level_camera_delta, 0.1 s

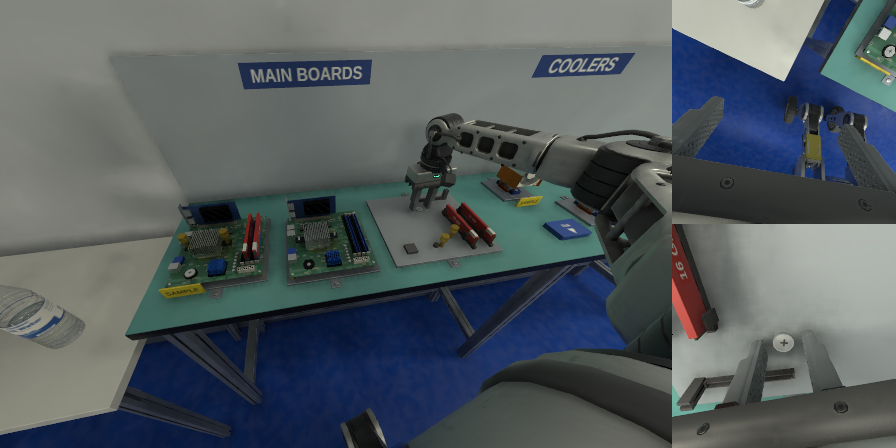R 239 389 505, 0 100 0, -96 0 -26, 35. L -447 173 120, 0 100 0, 92 0 39, 110. Base. Camera 407, 0 68 74, 100 0 0

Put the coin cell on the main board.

R500505500 L500500500 B500500500
